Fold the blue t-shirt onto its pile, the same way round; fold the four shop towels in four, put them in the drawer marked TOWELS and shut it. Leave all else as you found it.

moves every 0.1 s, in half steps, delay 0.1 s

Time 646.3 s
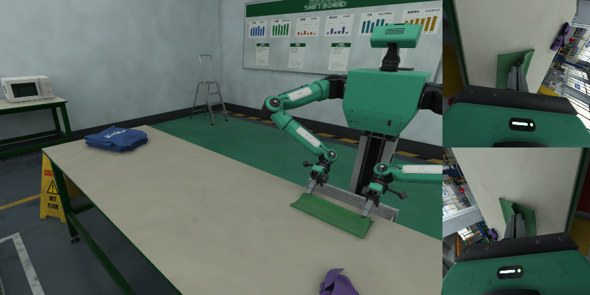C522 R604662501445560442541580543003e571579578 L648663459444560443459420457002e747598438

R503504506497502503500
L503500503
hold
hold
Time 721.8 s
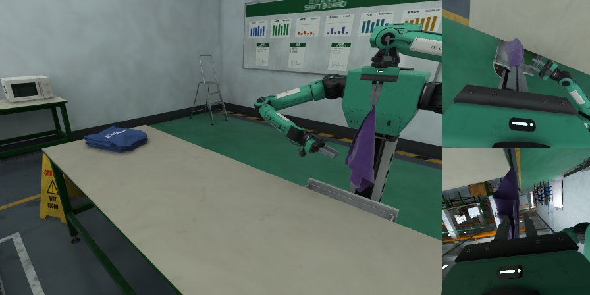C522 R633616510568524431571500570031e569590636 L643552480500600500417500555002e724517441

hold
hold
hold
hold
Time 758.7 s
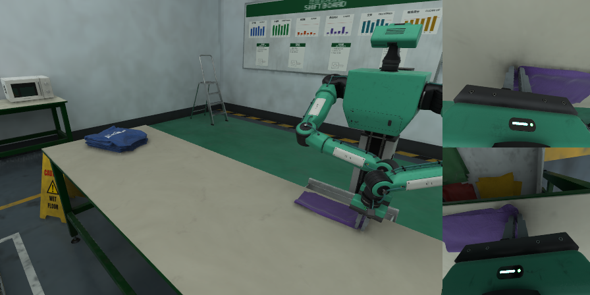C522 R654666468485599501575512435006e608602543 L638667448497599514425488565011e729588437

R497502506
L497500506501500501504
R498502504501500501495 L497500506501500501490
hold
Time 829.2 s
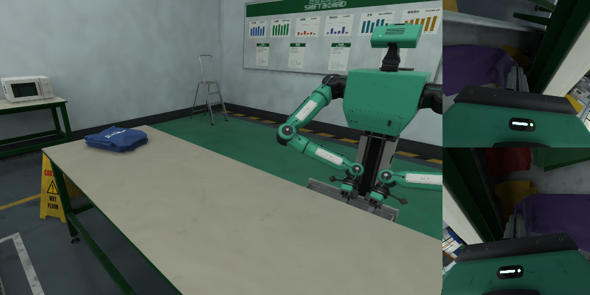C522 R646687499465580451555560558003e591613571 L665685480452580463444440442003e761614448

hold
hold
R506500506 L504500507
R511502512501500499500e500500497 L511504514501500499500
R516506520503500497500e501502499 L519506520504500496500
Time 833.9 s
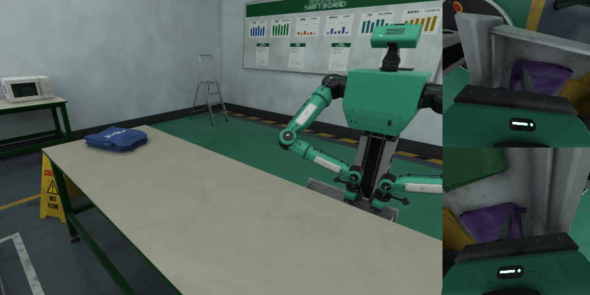C522 R675701527511599499569493572022e595621577 L695701510498599511431506428022e763616449

R510466513 L511466509e506488492
R505462509499500501500 L507462504499500501500e507488493
R503458509497500503500 L506460500497500503500
R500458508497500503500 L504460499497500503500
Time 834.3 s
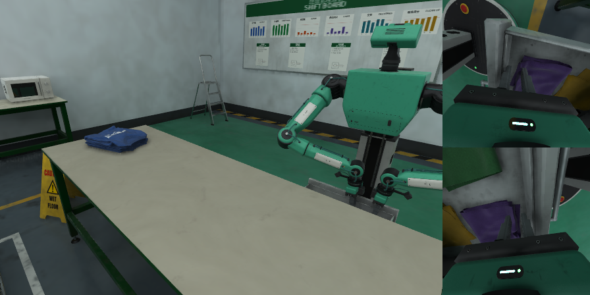C522 R676694529510599497569495572022e593619577 L696694511497599510431505428022e764614448

R498460510498500504500 L504460499497500503500
R498460510497500503500 L507458499497500503500
R500462511496500504500 L509460497497500503500
R498462513496500504500 L509462497494500503500
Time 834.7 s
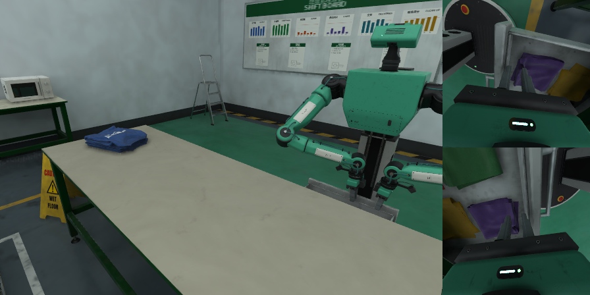C522 R675686531508600495569498572022e591616577 L698686510495600508431502428022e767610446

R500462514497500503500 L509462497494500503500
R498462513497500503500 L511462497496500504500
R498464513497500503500 L511464497497500503500
R498468513497500503500 L510468499497500503500
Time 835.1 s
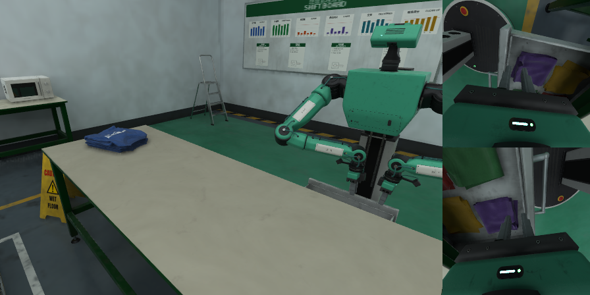C522 R675677533505600493569502572022e589614577 L700677509492600505431498428022e770607445

R498476513497500503500 L507476499
R498482510 L507484499499500501500
L504490502
L501496501
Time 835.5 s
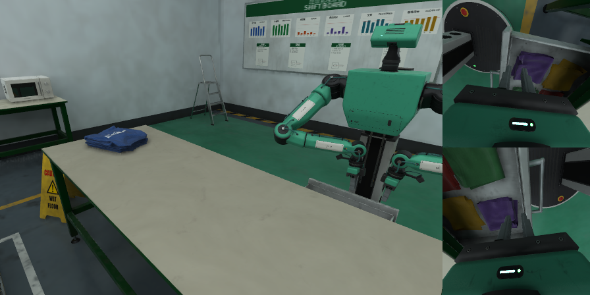C522 R675675535504600492569503572022e588613577 L701674509491600504431497428022e772606444

hold
R501498501
hold
hold
hold
R501498501
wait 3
R504504510501500501497 L501494499500500500507
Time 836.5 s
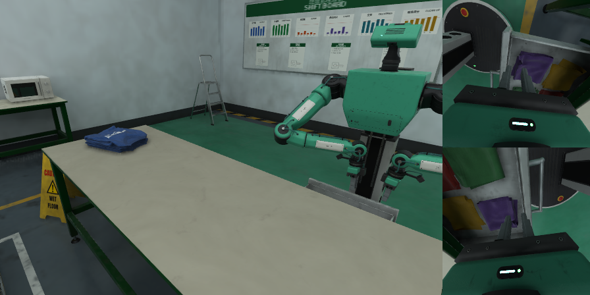C522 R675674535504600492569503572022e588613577 L701674509491600504431497428022e772606444

R507508519504500502491 L504490493500500500517
R511514529506500500500e506506500 L506484486
R513516534506500500495 L509480483500500500510
R516516540503500503500 L510478482
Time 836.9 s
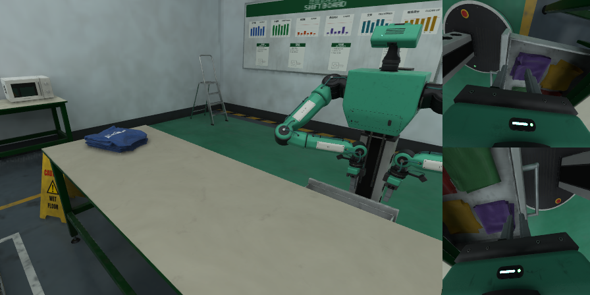C522 R677677540504600495569501572007e589615577 L702671506491599504431497428049e774602443

R516516540500500506493 L512480481499500499509
R514516541500500506500 L509480480
R513516537498500507500 L509480480499500501508
R509520533496500510500 L509480483
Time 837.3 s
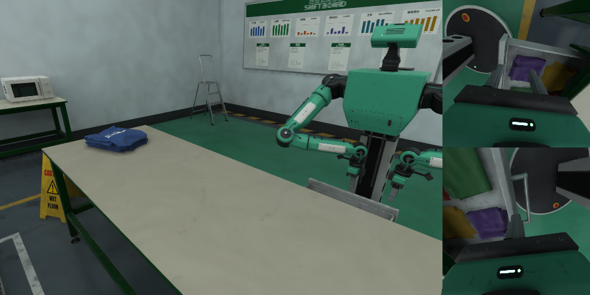C522 R680681548499600495569504572000e592620579 L704667501491600504431496428066e779597442

R505524528493500513500 L507482485500500500504
R499526523493500513500 L506486489
R500528517493500510500 L504490493
R497526511494500508500 L503494497
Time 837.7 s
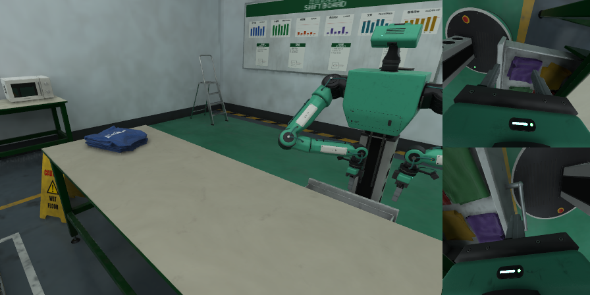C522 R680687552491599490569513572000e596624580 L706664499491600504431496428070e782594441

R497520508496500507500
R498510504496500504500
hold
hold
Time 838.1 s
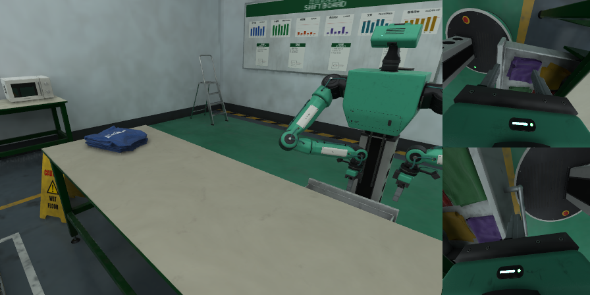C522 R680690553488598487568518571000e597625581 L706664498491600504431496428070e782593441

hold
hold
hold
R499500501
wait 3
L496500501500494503500
L491500503500488506497
L486500502501478507500e499504501
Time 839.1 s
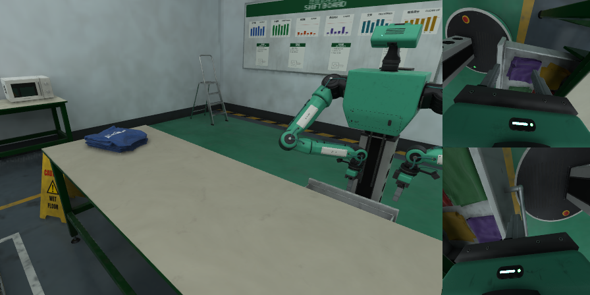C522 R680690553488598487568518571000e597625581 L705664498490599504433496426070e783594441

L480500502500472508496
L477502502500470511500
L477502502500470511500
L479504501501470510500
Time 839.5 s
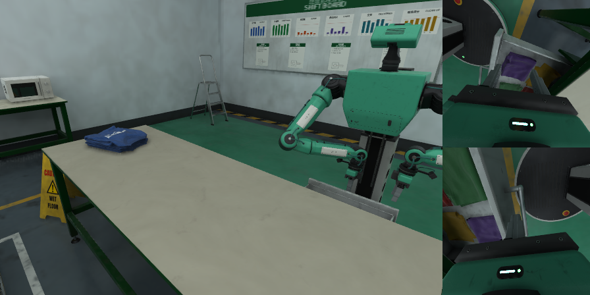C522 R680690553488598487568518571000e597625581 L701665498481598500452491413065e783597442

L479506501501470510496
L477506499500470511500
L476506498500470511500
L476508498500470511500
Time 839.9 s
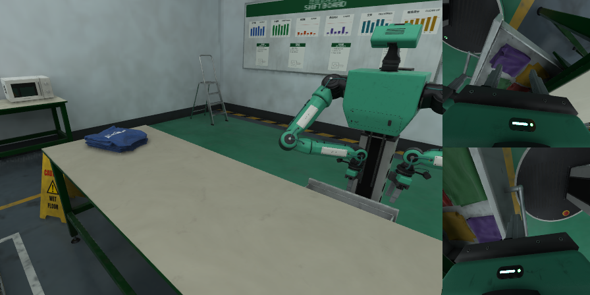C522 R680690553488598487568518571000e597625581 L696667497474597496473489404061e782601445

L475508499501470510496
L476508498501470510500
L475510497500470511500e490524510
Re497494494 L476512498500470511500e488526511
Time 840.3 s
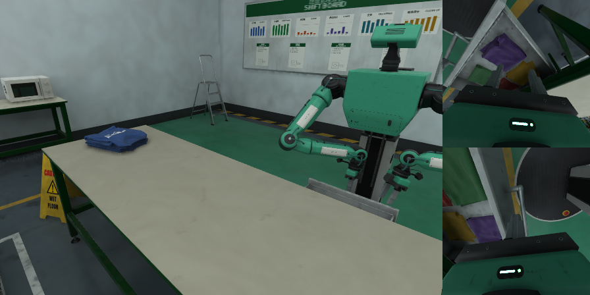C522 R680690553488598487568518571000e597625581 L691669497469595491494488401057e781607447

L475510497500470511497
L473512498501470510500
L473516498503468509500
L473520498503468509500
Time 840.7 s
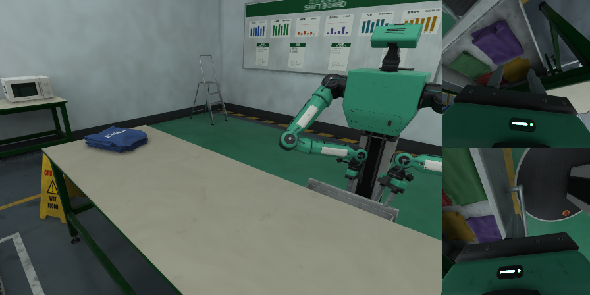C522 R680690553488598487568518571000e597625580 L686672496465592484517490402054e778613451

L472522496501470510496
L470526498503470511500
L469530496504470510500
L468532495503470509500e478534523
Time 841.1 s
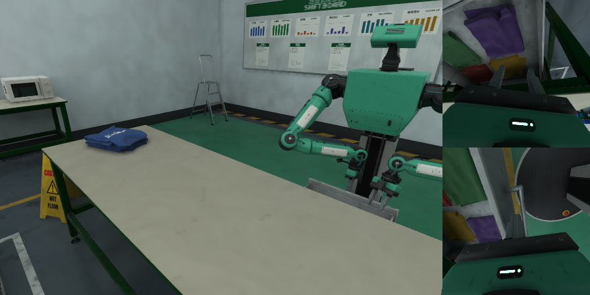C522 R680690553488598487568518571000e597625580 L679677494462590478540494408050e775621456

L469534494503470509496e477532525
L470536492503468509500e481532526
L472538491503468509500
L471538489501470510500
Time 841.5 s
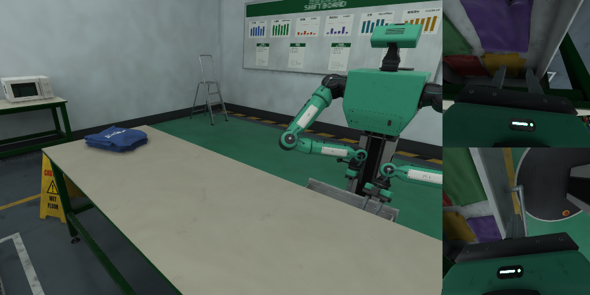C522 R680690553488598487568518571000e597625580 L673685493463588471560499420046e771628462

L471540487501472510497
L471544484501482510500
L469546479498492507500
L472546479497498506500e483508505
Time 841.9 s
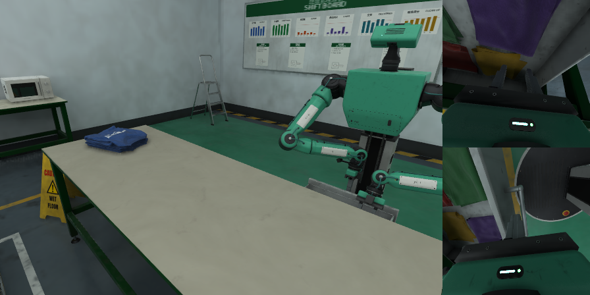C522 R680690553488598487568518571000e597625580 L665696488462586465572504431043e768634468

L475542480497500506500
L479534484
L485524487498500504500
L493512493
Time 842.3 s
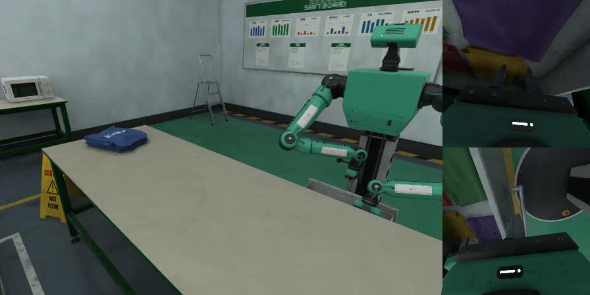C522 R680690553488598487568518571000e597625580 L661704484459584464572505431043e765635469

hold
hold
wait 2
L496506496500500500497
L492516488
